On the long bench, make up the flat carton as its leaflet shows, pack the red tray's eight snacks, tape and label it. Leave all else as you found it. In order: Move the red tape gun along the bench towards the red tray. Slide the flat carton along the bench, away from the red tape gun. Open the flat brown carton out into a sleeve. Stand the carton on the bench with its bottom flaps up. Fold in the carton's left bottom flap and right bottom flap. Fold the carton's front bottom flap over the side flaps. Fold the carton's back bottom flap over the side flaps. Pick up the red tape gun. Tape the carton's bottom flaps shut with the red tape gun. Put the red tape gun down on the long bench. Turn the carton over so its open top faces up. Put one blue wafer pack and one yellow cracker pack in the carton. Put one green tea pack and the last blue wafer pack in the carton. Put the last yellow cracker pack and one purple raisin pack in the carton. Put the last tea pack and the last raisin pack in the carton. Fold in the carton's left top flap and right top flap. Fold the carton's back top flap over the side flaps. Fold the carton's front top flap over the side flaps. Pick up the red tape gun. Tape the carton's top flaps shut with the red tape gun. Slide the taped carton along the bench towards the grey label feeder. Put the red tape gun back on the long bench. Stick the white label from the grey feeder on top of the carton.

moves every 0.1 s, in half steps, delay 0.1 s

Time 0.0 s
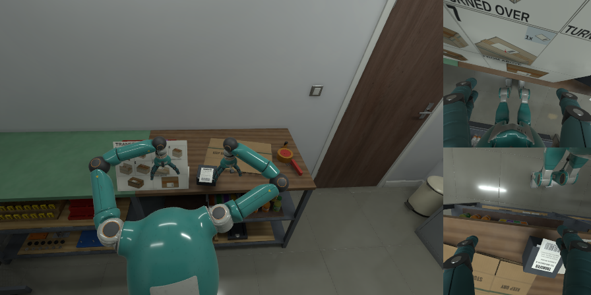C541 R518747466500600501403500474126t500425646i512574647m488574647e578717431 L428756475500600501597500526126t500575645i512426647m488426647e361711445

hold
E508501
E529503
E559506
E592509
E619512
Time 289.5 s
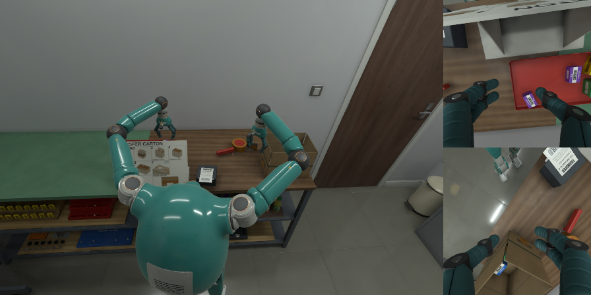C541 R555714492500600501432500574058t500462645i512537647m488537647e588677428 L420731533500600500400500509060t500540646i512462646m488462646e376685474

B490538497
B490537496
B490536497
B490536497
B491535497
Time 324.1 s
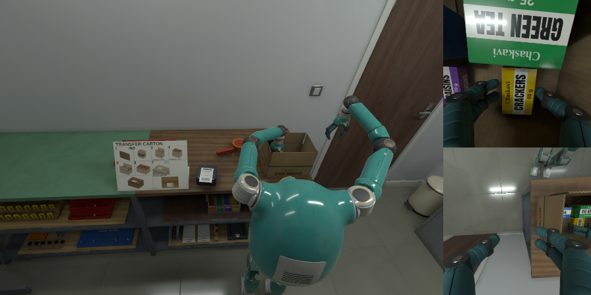C541 R681716526500600500400500493058t500462646i512537647m488537647e700679457 L601778540500600500400500491059t500539646i512463647m488463647e547707489

R475496496500554500500 L500432500
R472496497498558499500e493490501 L500412500
R472496497498558499500e492488502 L501396498
R472496497500558500500e495492502 L504386497e506434494
R473498495500558500500e495494502 L506380497
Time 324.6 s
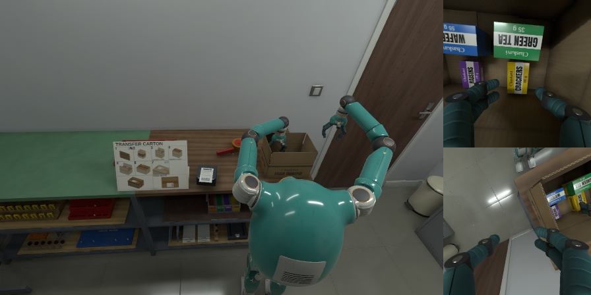C541 R674715525500600500407500538058t500462646i512537647m488537647e699677457 L601758540500600500400501492059t500539646i512463647m488463647e546697489

R473496495500558500500 L509378491
R473500495497558501500 L508382489
R472496497497556501500 L504382488
R474496498500558500500 L473406490500498500500
R475496496500558500500 L424452494500494500500e426468499
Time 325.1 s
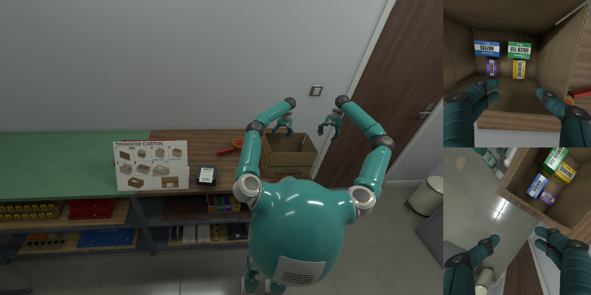C541 R667715524500600499441500581058t500462646i512537647m488537647e697676458 L603724537501600500400501491059t500539646i512463647m488463647e550680486

R480498496498544499500 L388486497500492500500e387482504
R487498500500520500500 L377504501498494499500e381496498
L377514501497494501500
L382510501499492502500
R503498499500500500500 L380508500500492500500
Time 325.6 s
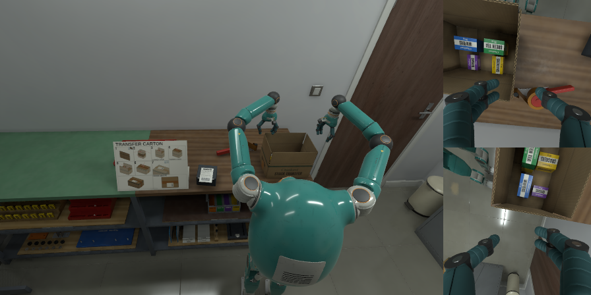C541 R663714523500600500469500595058t500462646i512537647m488537647e695675459 L575720537501600500401501486059t500539646i512463647m488463647e523676485

L378510499500494500500e409504472
L378512499499494502500e418502468
L380512500499492502500e426504465
L380510500500492500500
L380510500500492500500
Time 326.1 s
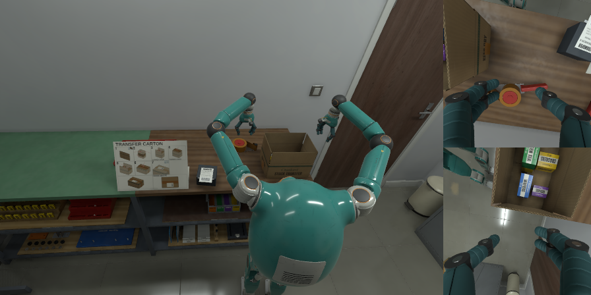C541 R663714523500600500469500595058t500462646i512537647m488537647e695675459 L541722536500600500402500479059t500539646i512463647m488463647e498678477

L379512502500494500500
L379512502500494500500
L380510500499492502500
L380510500499492502500e468502471
L382510501500494500500e473502474
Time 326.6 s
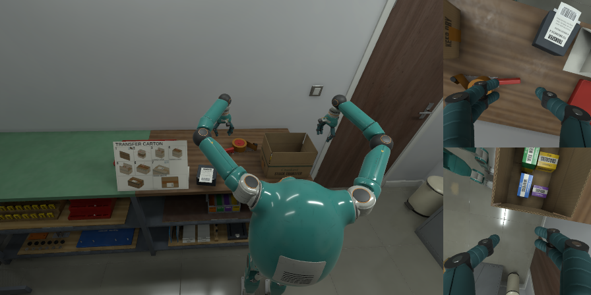C541 R663714523500600500469500595058t500462646i512537647m488537647e695675459 L507725536500600500404500472059t500539646i512463647m488463647e483681467

L385510500500494500500e478506482
L392512499499492502500e486508488
L401510499
L414506500502496501500
L425506501502494501500
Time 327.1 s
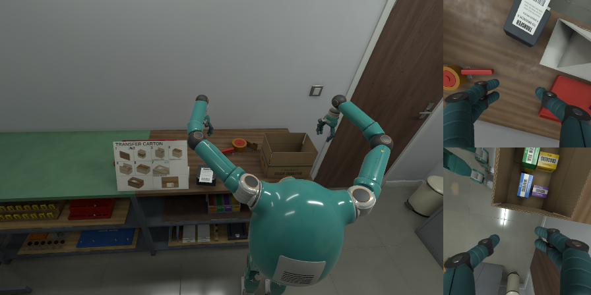C541 R663714523500600500469500595058t500462646i512537647m488537647e696675459 L477728536501600500406501466059t500539646i512463647m488463647e478682463

L440506502
L452506502499498502500
R500500500 L466502500499498502500
L486500501
L497500501
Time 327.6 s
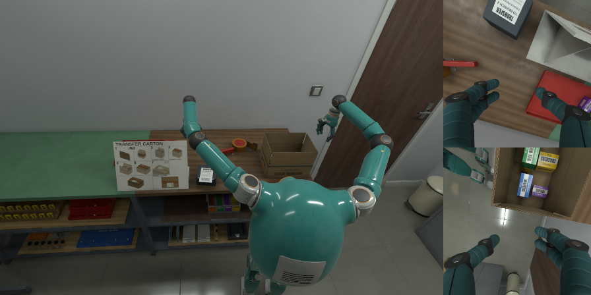C541 R663714523500600500469500595058t500462646i512537647m488537647e696675459 L461730536500600500407500463059t500539646i512463647m488463647e479685465

hold
hold
B500501500
B499502500
B499504499
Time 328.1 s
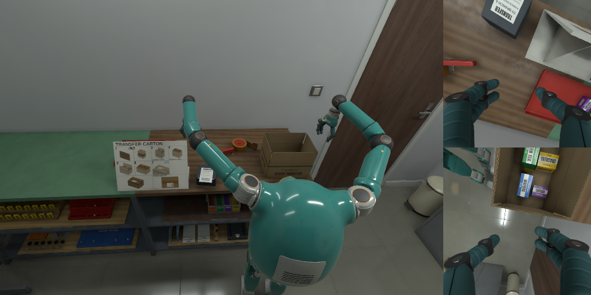C541 R663714523500600500469500595058t500462646i512537647m488537647e695675459 L460730536500600500407500463059t500539646i512463647m488463647e479685465

B498507498
B497509498
B496511498
B496513497
B495515496
